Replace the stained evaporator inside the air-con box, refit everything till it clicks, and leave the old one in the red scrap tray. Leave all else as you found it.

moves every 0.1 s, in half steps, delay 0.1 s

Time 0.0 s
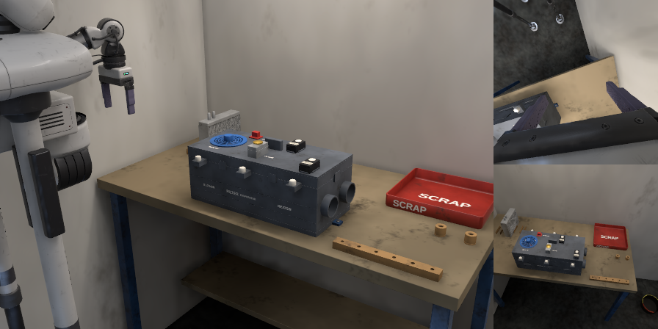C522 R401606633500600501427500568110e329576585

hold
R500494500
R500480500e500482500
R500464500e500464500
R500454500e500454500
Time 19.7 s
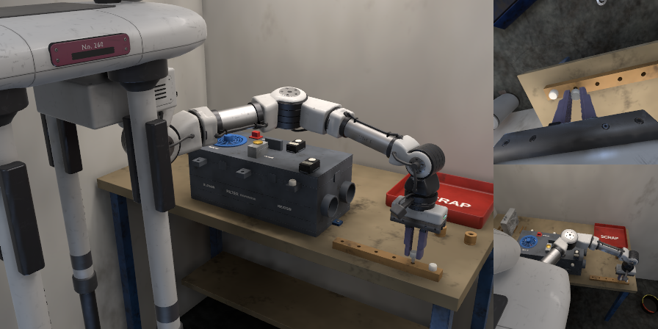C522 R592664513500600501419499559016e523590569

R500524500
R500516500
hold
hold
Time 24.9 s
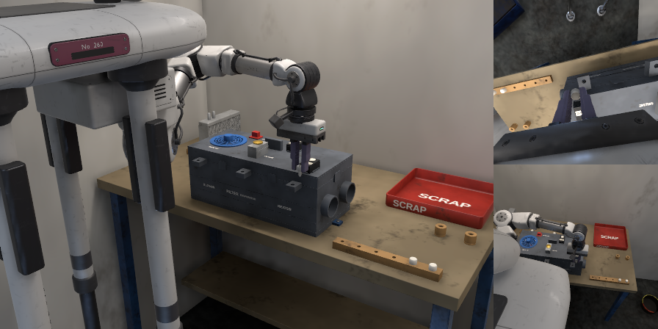C522 R532626554500600500419499559016e459566610

R581518442e599500465
R580534444e592506465
R576546449
R572556451
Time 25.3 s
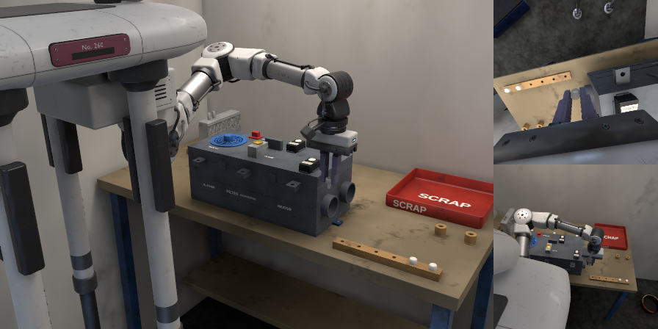C522 R549631543499600500419499559016e480567604

R571560453
R569562451
R569562451e572534451
R569562451e567532447
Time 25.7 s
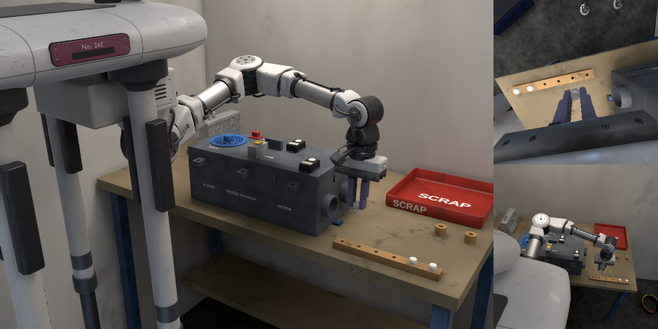C522 R564643532499600500419499559016e498574595

R571560453e564536445
R564558455
R557556462
R539550474
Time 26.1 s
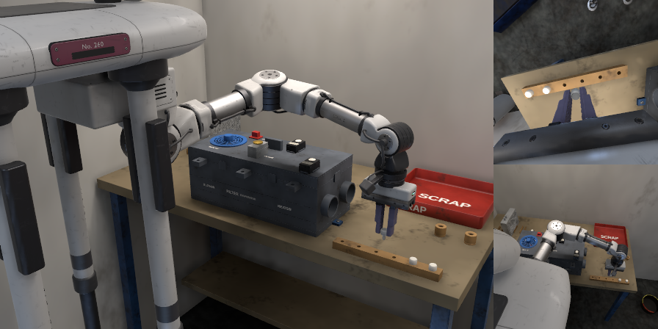C522 R579656523499600500419499559016e512582584

R522540486
R509522494
R503508500501500498500
hold
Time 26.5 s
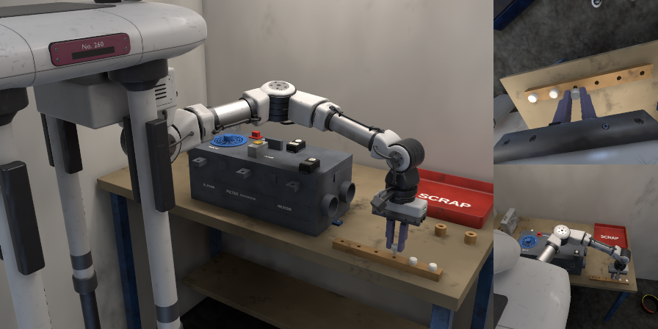C522 R583663520500600500419500559016e517588579

hold
R498510499
R498520499
R498526499e500508500
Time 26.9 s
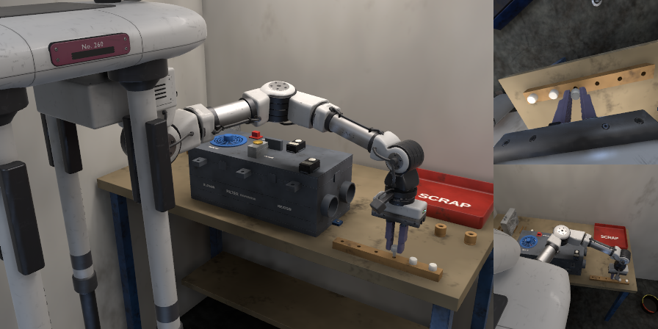C522 R583664520500600501419500559016e517588579

R500524500e501506498
R500514500
hold
hold
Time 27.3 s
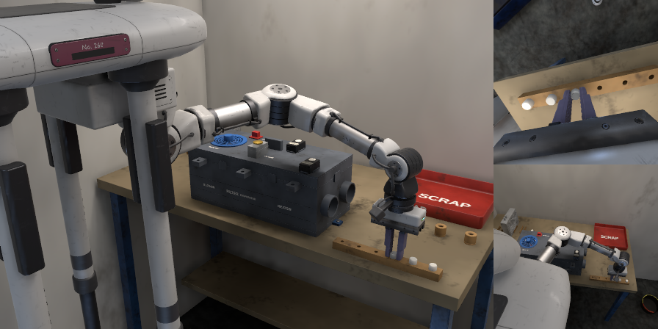C522 R583668520500600501419500559016e518590578

R500502500500500500518
hold
hold
hold
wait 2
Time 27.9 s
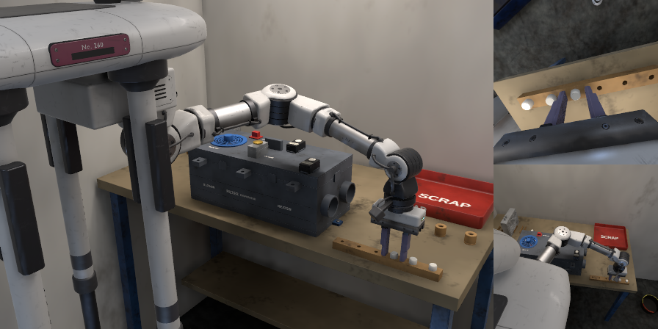C522 R583668520500600501419500559034e517590578

R502488501
R499466504
R491450516
R482446529e475466529
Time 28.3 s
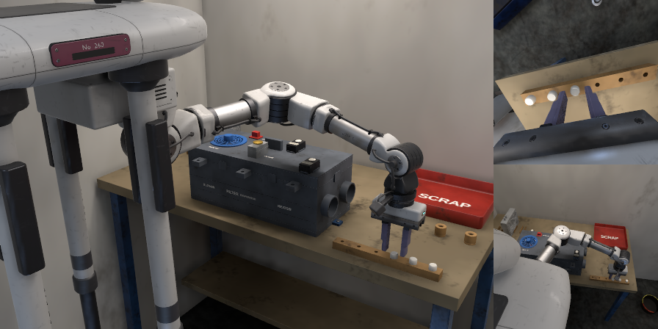C522 R583663521500600501419500559034e517589579

R473444547e464462540
R463438562e447458553
R455434573e435458559
R452434577e433462555
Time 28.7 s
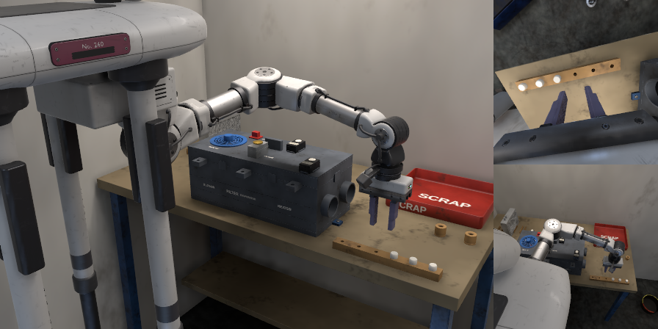C522 R576651531501600501419500559034e509581587

R455434576499500502500e432464550
R455436576e427464546
R455436576
R453434575
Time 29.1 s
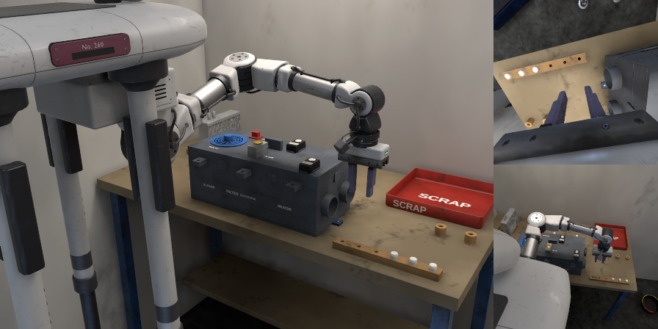C522 R565637548501600500419500559034e494573598

R453436575
R454440578e423472528
R450450583e422478526
R447464587e420490526
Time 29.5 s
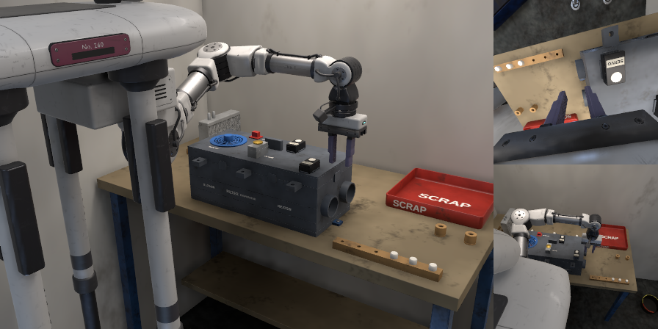C522 R555623564501600500419500559034e477567605

R445480591e418500525
R445492593e418504522
R443496592e420510519
R442496594e421510514
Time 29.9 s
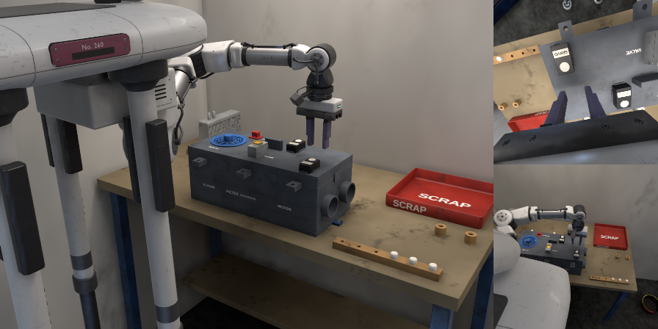C522 R542619583500600500419500559034e459566610

R442496594e424510509
R444496595e429510506
R445498593e433512504
R443500592e437514502
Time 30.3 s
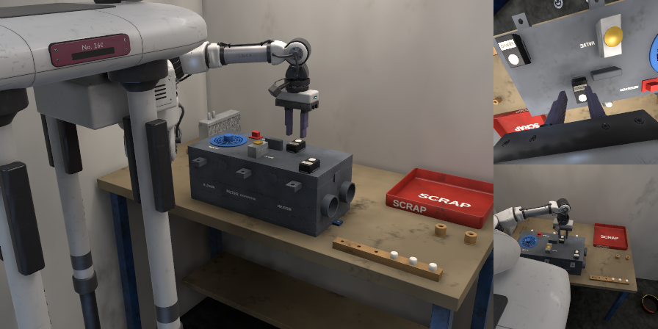C522 R530618603500600501419500559034e442569612

R442504594e440512498
R442506594e448512497
R442506594e455514497
R444506595500500500500e461512496
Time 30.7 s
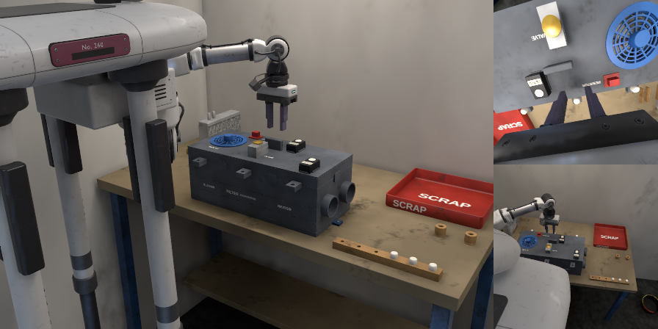C522 R517619623500600500419500559034e430571612

R445508593e464514496
R443510592e472514497
R446518589e477516498
R450530580e484518501
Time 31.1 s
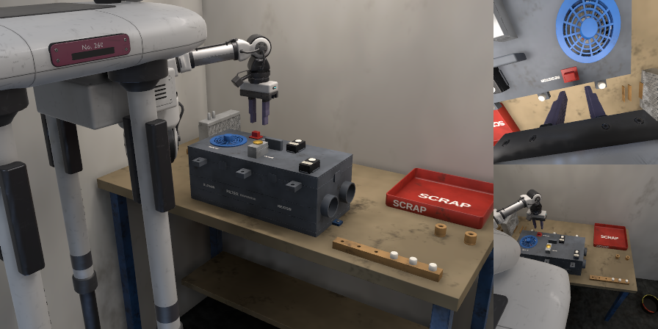C522 R504621643500600500419500559034e422575611

R463540562
R478546538
R490546517
R496542505
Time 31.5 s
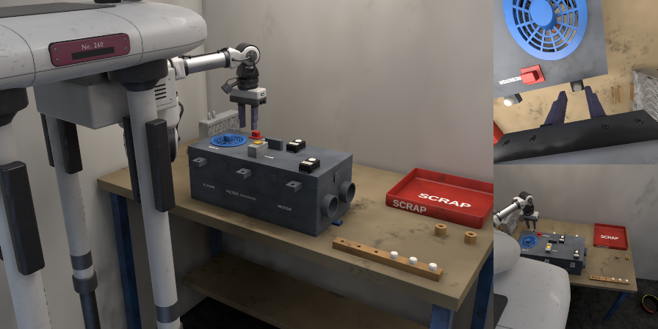C522 R497630654500600500419500559034e419580611

R500532500
R500514500
hold
hold
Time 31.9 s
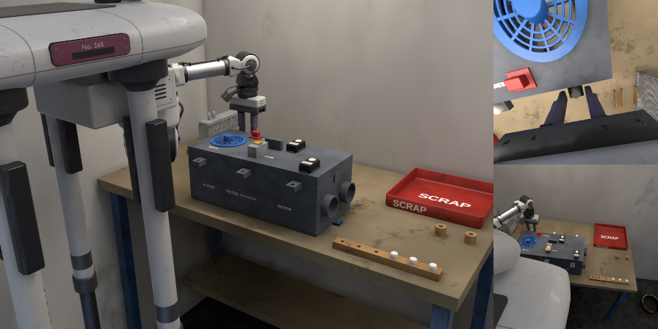C522 R497635655500600501419499559034e418583612

R500504500
R500510500500500500466
hold
hold
hold
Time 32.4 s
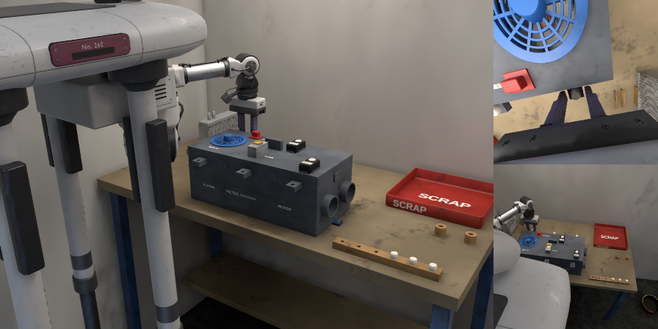C522 R497636655500600501419499559030e418584612

hold
hold
R500496500
R500478500e506480499
R500456500
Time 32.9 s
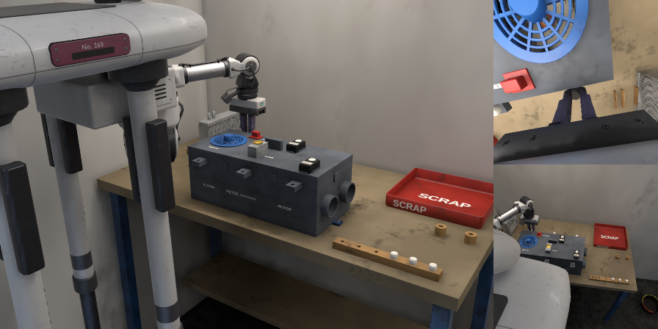C522 R497636655500600501419499559016e418584612

R505442494
R509446484
R522448462
R536448440e512468497
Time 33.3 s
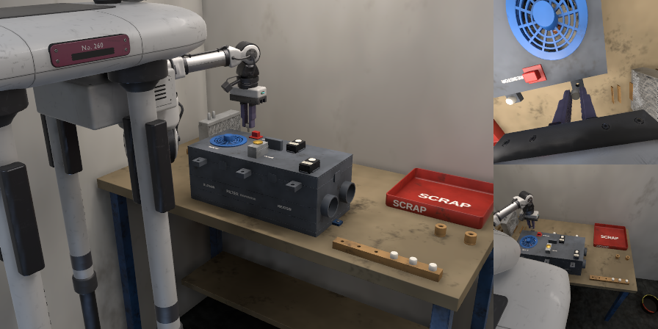C522 R498626653500600501419499559016e419578611

R544458421e517468497
R551468411e523474499
R555482407e529482501
R553488405e533482502
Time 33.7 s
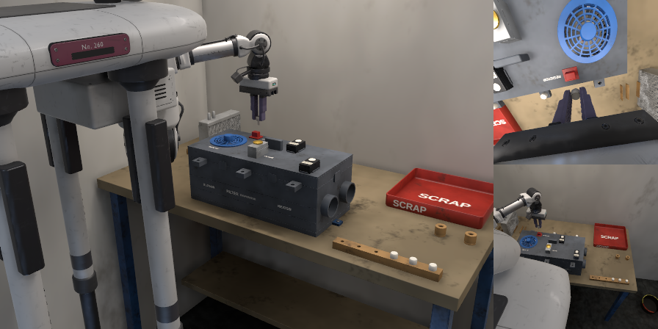C522 R509616635500600501419499559016e424571611

R555492404e539486504
R555494404e545484503
R555496404
R553496405
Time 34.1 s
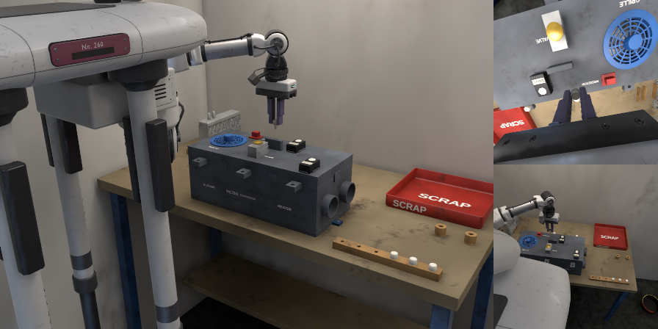C522 R519615617500600501419499559016e430569611

R556498405e560486499
R556500405e567484496
R555504404e569484493
R555506404e573488491
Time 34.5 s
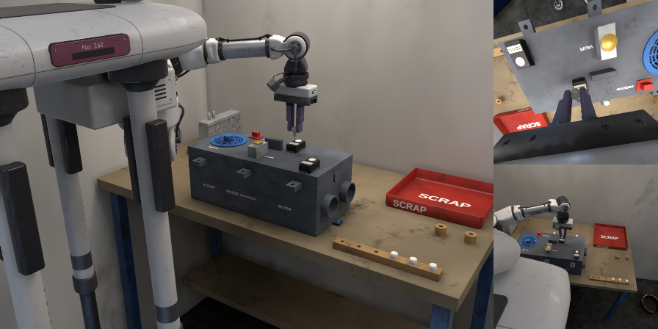C522 R532614597500600501419499559016e443565611

R555506407e575490488
R555508407e578492484
R552520407e580498481
R550534410e580502478
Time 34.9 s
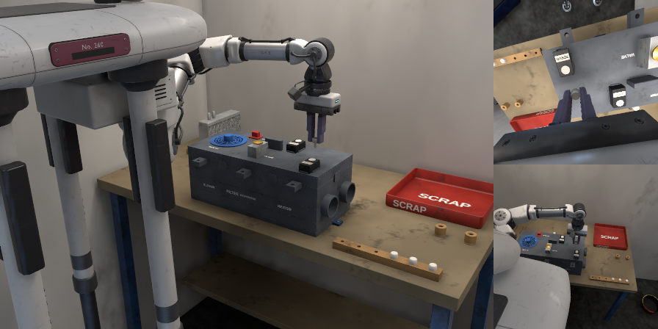C522 R544616577500600501419500559016e460563609

R547552418
R545562424
R543570427
R541572429
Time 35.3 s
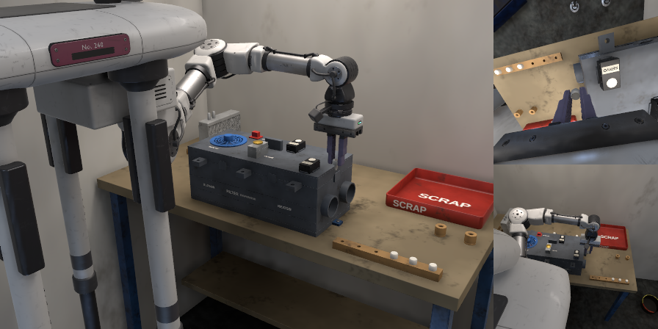C522 R554626559500600500419500559016e477566605

R541572429e572528468
R541572429e571528463
R540572428e571534460
R539572429501500498500
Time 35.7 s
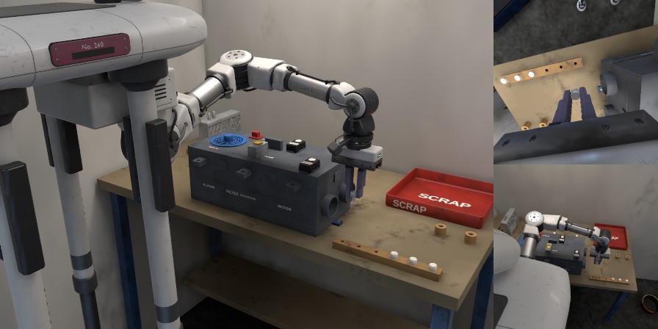C522 R564642544500600500419500559016e493572598

R538570434
R534564443
R524554460
R512544477e521520481
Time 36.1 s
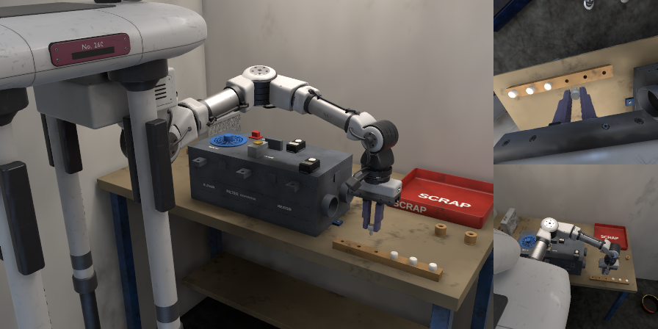C522 R573658529500600501419500559016e509583588

R505526489
hold
hold
hold
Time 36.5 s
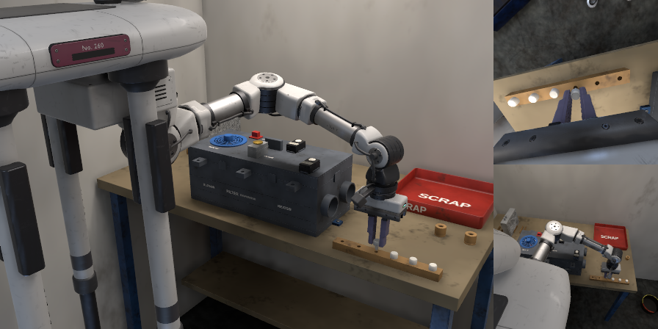C522 R574663527500600501419500559016e510584587

R500510500
R500520500
R500524500
R499522502
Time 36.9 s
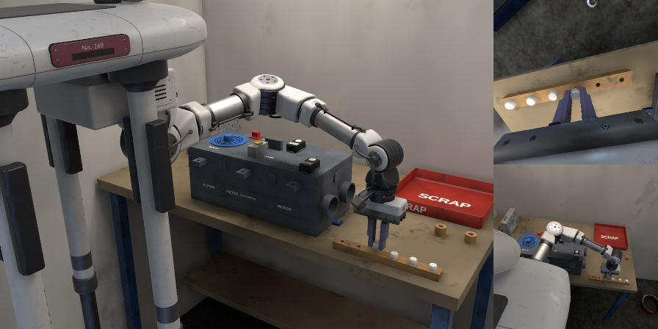C522 R574665527500600500419500559016e510585587

R500514500
hold
R500500500
hold
R500500500500500500518
hold
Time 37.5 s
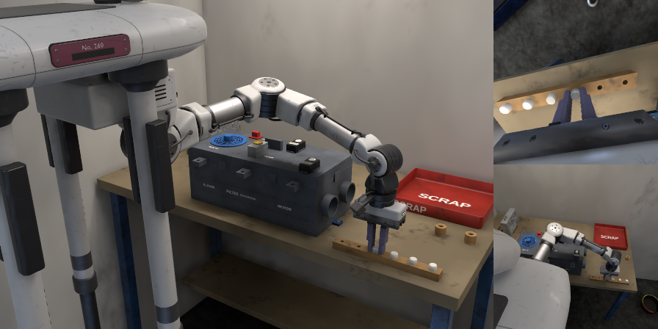C522 R574668527500600500419500559016e511587587

hold
hold
hold
hold
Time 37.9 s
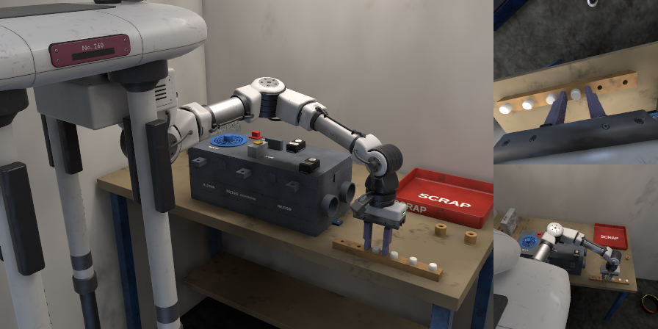C522 R574668527500600501419500559034e511587586

R499496502
R499478504
R496456509e490472507
R491442523e477462518
R485438538e465462529
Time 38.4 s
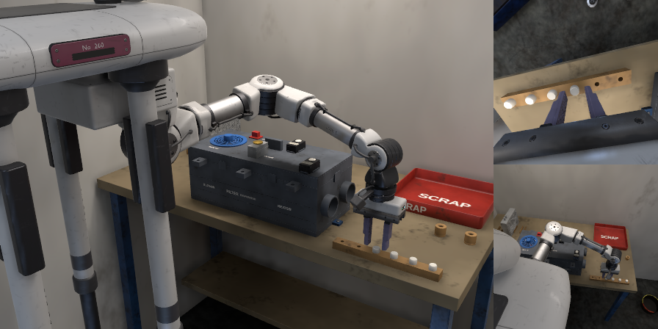C522 R574663528500600500419500559034e509585587

R478434558e454464536
R471426571e442462542
R469422577e435460542
R468424575e433460538
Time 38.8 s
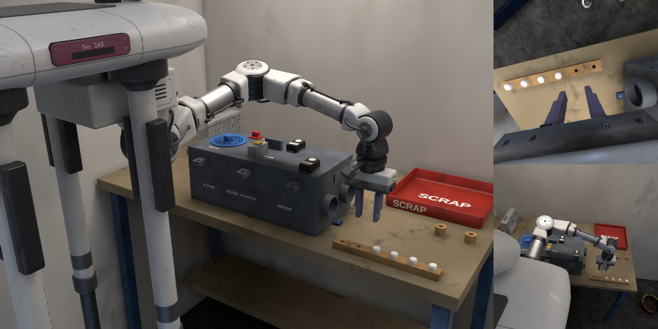C522 R569649539501600501419500559034e499576595

R469424577e431462534
R469424577e436466528
R469426577e435470525
R469432581e435472522
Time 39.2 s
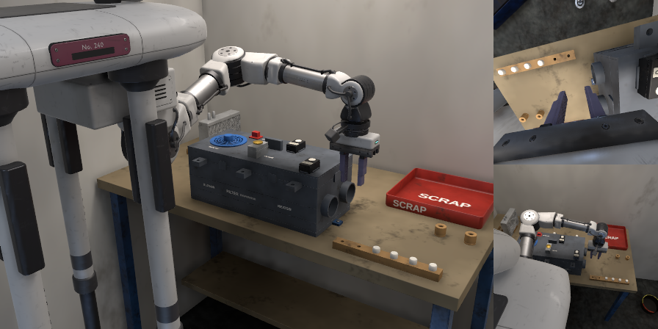C522 R562632555501600501419500559034e485568602

R465448590e431482524
R461466598e428492525
R459484601e428504525
R458496603499500502500e432510523
